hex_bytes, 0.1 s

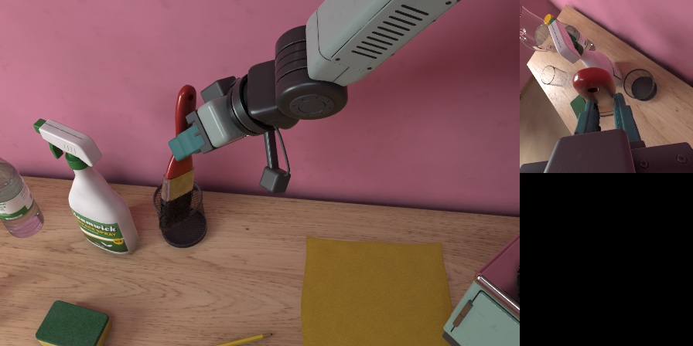R -96 499 458, -65 72 23, 63 35 69, 22. Camera 1583, 0 77 63, 100 0 0

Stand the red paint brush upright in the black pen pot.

85982883F7E28066F3FFC
